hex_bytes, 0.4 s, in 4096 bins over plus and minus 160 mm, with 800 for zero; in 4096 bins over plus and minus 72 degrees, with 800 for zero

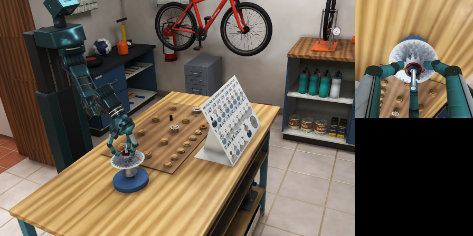R -253 692 1125, 0 100 0, -79 0 62, 51, tips 0 -33 153, 29 17 152, -30 17 152. Base. Camera 849, -3 45 89, 100 7 0

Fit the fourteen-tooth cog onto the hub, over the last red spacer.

7F37F55E68008008008268007778008718437FF7AA82A800800800800
